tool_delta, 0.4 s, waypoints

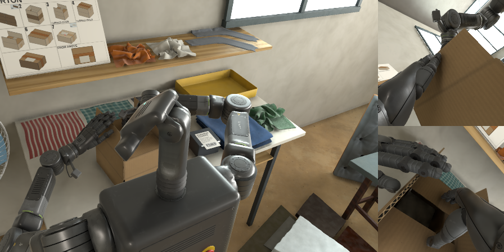R -147 805 1008, 0 100 0, -63 0 78, 96, tips 15 -8 122, 21 106 124, 4 106 125, -12 107 122, -28 104 102. L -230 809 954, 61 47 64, -33 88 -34, 31, tips 56 -104 74, 27 -146 93, 5 -153 102, -18 -145 97, -40 -123 85. Base. Camera 1805, 6 60 80, 99 -10 0

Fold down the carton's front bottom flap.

R496501501t501500500i500500500m500500500r500500500l499500500 L503502520498500500498t500500500i500506507m500499499r500501501l500500500 B500500500
